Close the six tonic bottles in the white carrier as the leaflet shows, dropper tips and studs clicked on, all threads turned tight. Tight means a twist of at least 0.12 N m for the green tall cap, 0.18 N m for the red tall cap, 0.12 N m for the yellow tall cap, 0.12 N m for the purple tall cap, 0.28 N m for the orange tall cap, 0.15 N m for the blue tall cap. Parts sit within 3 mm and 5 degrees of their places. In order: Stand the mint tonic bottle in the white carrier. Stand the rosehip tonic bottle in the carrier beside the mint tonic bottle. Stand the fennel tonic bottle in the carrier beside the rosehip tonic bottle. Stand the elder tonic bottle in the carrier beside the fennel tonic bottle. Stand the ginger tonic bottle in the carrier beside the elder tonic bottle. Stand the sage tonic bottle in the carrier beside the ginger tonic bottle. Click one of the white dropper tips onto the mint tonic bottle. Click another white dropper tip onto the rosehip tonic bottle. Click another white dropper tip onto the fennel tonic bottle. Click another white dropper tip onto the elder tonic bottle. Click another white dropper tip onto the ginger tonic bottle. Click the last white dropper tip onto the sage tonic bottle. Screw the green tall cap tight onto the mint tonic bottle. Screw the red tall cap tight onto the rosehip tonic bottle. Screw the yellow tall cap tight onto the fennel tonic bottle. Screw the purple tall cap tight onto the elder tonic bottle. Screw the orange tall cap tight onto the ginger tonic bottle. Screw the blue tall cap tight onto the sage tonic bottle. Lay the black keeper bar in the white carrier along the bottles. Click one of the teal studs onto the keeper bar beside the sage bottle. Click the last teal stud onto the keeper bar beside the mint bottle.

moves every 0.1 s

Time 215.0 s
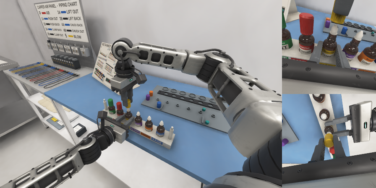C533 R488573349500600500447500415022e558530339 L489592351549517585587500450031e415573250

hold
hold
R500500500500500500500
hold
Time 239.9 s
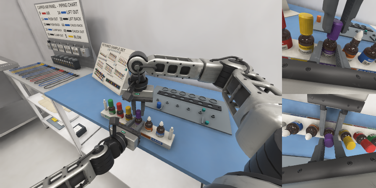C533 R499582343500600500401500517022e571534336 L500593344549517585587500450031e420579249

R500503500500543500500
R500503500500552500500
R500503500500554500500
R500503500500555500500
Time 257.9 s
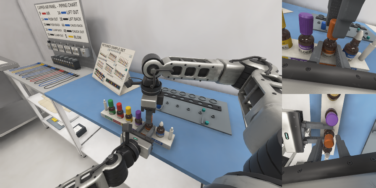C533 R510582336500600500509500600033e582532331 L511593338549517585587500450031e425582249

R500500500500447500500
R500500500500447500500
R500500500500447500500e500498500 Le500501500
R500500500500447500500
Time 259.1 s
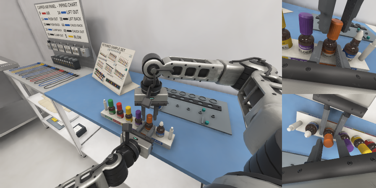C533 R510582336500600500400500499033e582533331 L511593338549517585587500450031e425582249

R500500500500501500467
hold
hold
hold
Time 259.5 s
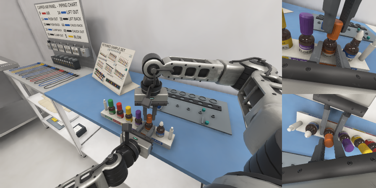C533 R510582336500600500400500499022e582533331 L511593338549517585587500450031e425583249

R500500500500503500500
R500502500500522500500
R500503500500543500500e500497500 Le500501500
R500503500500554500500
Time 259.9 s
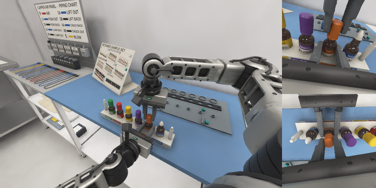C533 R510582336500600500409500541022e582532331 L511593338549517585587500450031e425582249

R500503500500556500500
R500503500500555500500
R500503500500555500500
R500503500499556500500
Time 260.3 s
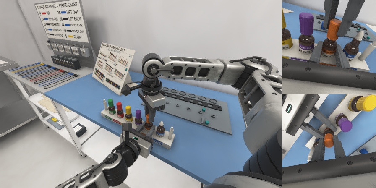C533 R510582336500600500468500595022e582532331 L511593338549517585587500450031e425582249

R499503500499556500500e500498500 Le499500500
R499503500500556500500
R499503500500555500500
R499503500500555501500
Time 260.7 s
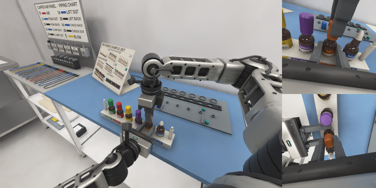C533 R510582336501600500548499588022e582532331 L511593338549518585587500450031e425582249

R499503500500556501500
R499503500500556501500
R499503500499555501500e500498499
R499503500500555501500
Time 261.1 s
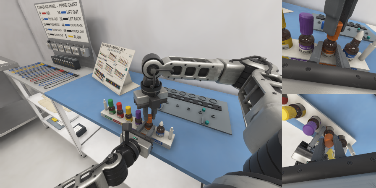C533 R510582336500600500597500524022e582532331 L511593338549518585587500450031e425582249

R499503500500556501500
R499503500500556501500
R499503501500556501500
R499503501500555501500e500499499
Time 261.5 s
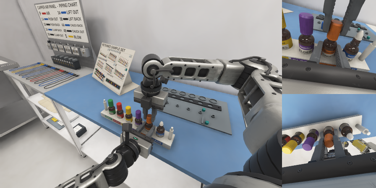C533 R510582336500600500583500445022e582532331 L511593338549518585587500450031e425582249

R499503501500553501500
R499503500500543501500
R500503501500530500500
R500503501500517500500
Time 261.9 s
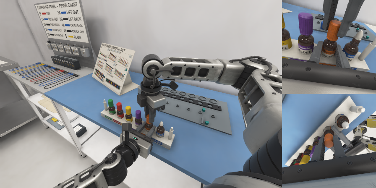C533 R510582336500600500544499410022e582532331 L511593338550517585586500449032e425582249

hold
hold
R499503501500502500512 L500500500500499500510
hold
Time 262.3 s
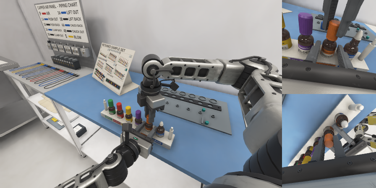C533 R510583336500600499541499409034e582532331 L512593338550517585586500449041e425582249

hold
R500501500501500500500
R501498500 L498500499
R501491500 L495500493
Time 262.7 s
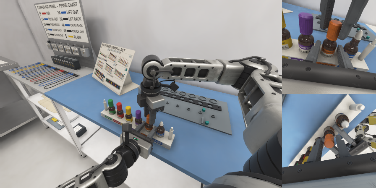C533 R510582336500600500541500409034e582532331 L511593337549517585586500450041e425583249

R501482502500498500500 L491500485
R503479510500486500500 L489500480
R507481519500472500500 L491500479
R511490527500462500500 L504501479
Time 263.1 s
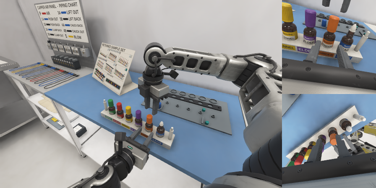C533 R512574342500600500565500424034e582530331 L508593329549517585587500450041e420584243

R513499531500455500500e506498496 L517500480
R514506532500452500500 L525500486
R513509532500451500500 L526500494
R512511531500451500500 L521500506
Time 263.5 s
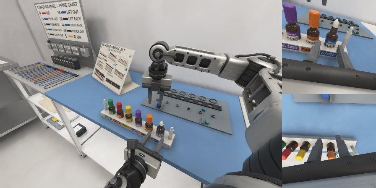C533 R518576356500600500599500485034e584530330 L518593324549517585586500450041e426587244

R512512530500451500500 L515501515
R512513530501451500500 L511500518
R512514530501450500500 L510499517
R511514530501450500500 L506500510
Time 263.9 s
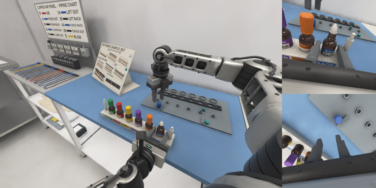C533 R523582369500600500583500556034e584533330 L523593331549517585587500450041e432586249

R511515529500453500500e495501503
R509517523500461500500
R507518517501471500500
R504513509501484500500
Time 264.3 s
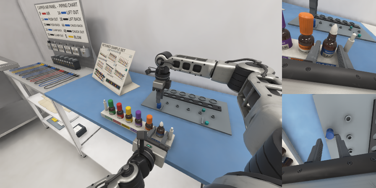C533 R527590378500600500545500589034e582535331 L523594331549517585587500450041e433586249

R501506503
L500499500
hold
hold
hold
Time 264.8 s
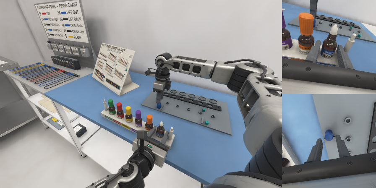C533 R527591379500600500543500590034e581535331 L523593331549517585587500450041e433586249

R500507500
R500514500
R500517500
R500516500
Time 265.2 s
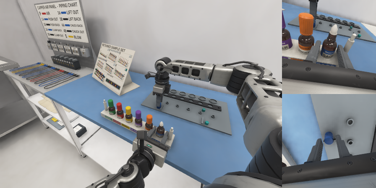C533 R527597378500600500543500590034e581536331 L523593331549517585587500450041e433586249

R500511500
R500505500
R500502500
hold
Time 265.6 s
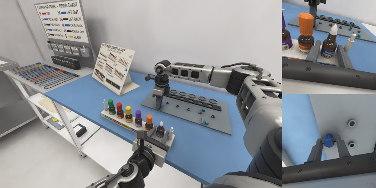C533 R527599378500600500543500590034e581537331 L523593331549517585587500450041e433586249

R500500500
hold
R500499500500500500466 L500500500500500500460
L500500500500500500460
L500500500500500500469
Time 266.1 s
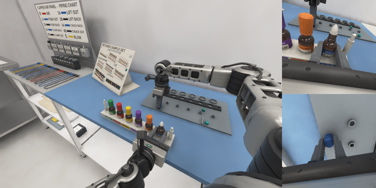C533 R527599378500600500543500590022e581537331 L523593331549517585587500450031e433586249

hold
R500499500
R500492500
R500484499500498500500
R499474495500491500500
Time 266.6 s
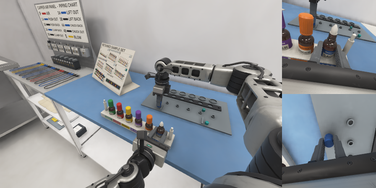C533 R527595378500600500542500591022e582536331 L523593331549517585587500450031e433586249

R499468490500481500500
R498471482500468500500
R497478476499457500500
R497484474499451500500
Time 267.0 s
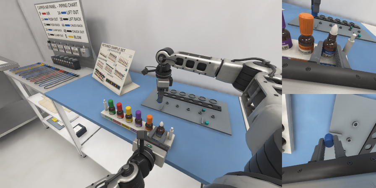C533 R526583371500600500498500600022e585534330 L523593331549517585587500450031e433586249

R497487474500450500500
R497489473500450500500
R497489473500450499500e507495495 Le500501500
R497489473499450499500e506493495
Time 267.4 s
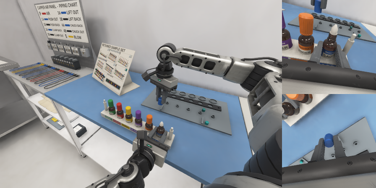C533 R525578359500600501430499571022e589532327 L523593331549517585587500450031e433586249

R497489473499451500500e506498496
R497490474499451500500e506500496
R497491473500450500500e504499497
R497492473500450500500e503497497
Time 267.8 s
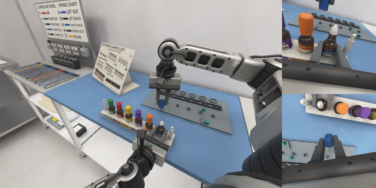C533 R523572348500600500400500504022e591530325 L523592331549517585587500450031e433586249

R497494473500450499500
R497497472499450499500
R497500472499451500500
R497504475499456500500
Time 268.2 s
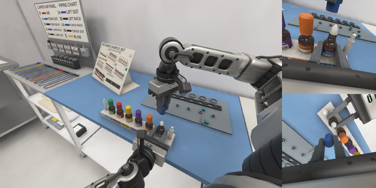C533 R522571335500600500424500435022e592530325 L523592331549517585587500450031e433586249

R497508479500464500500
R498507488500479500500
R500504496
R500502500
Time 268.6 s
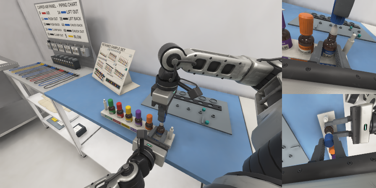C533 R522574330500600500451500413022e592531324 L523592331549517585587500450031e433586249

R500501500500500500500
hold
hold
R500507501
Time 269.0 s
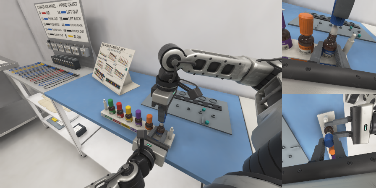C533 R521574330500600500451500413022e592531324 L523592331549517585587500450031e433586249

R500515501
R500515500
R500511500
R500509500
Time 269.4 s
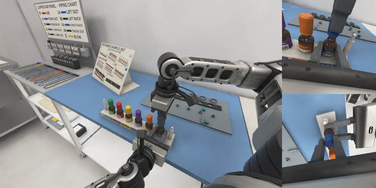C533 R522580330500600500451500413022e593532324 L523592331549517585587500450031e433586249

R500507500500503500500
R500504500500521500500
R500504501500541500500
R500504501500550500500
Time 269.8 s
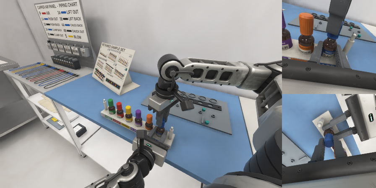C533 R522581330500600500421500439022e593533324 L523593332549517585587500450031e433586249

R500504501500552500500e501497500 Le499499501
R500504501500553500500
R500504501500553500500
R500504501500552500500
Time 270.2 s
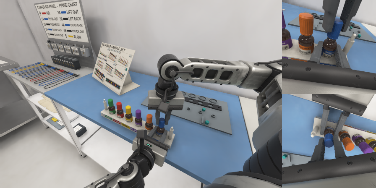C533 R522581330500600500401500512022e593532324 L523592332549517585587500450031e433586250

R500504501500552500500
R500504501500552500500
R500504500500552500500
R500504500500553500500
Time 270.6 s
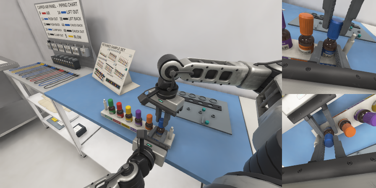C533 R522581330500600500437500578022e593532324 L523592332549517585587500450031e433586249

R500504500501553500500
R500504501501552500500e502498499
R500504501500552501500e501498499
R500504501500553501500e502499499
